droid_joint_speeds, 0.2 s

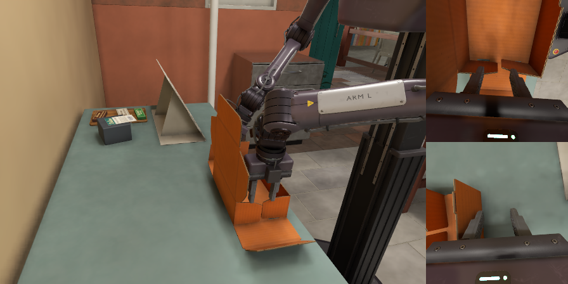R joints -6 38 -43 89 2 -39 54, 414 -227 825, 50 -1 -87, -2 -100 0, 47. L joints 27 28 -56 78 -65 -46 18, 407 123 864, 1 -5 -100, -100 4 -1, 47. Torso joints 945. Base. Camera 694 660 1314, -24 -86 -45, -97 25 4

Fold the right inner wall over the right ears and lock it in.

[-0.03, 0.03, 0.02, 0.32, 0.01, -0.28, -0.02, 0.57, 0.00, 0.01, 0.00, 0.00, 0.00, 0.01, 0.00, 0.57, 0.000, 0.000, 0.000, 0.00]
